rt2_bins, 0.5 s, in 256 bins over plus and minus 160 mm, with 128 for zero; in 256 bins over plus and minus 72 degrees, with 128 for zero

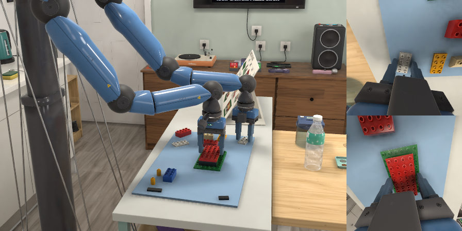R 525 43 52, 0 0 -100, 100 0 0, 67. L 623 250 28, 0 0 -100, -97 25 0, 40. Base. Camera 783 -1385 700, -25 91 -33, 96 26 -2

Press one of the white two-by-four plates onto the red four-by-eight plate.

0 128 128 129 128 128 128 77 128 128 128 128 128 128 218 128 128 128
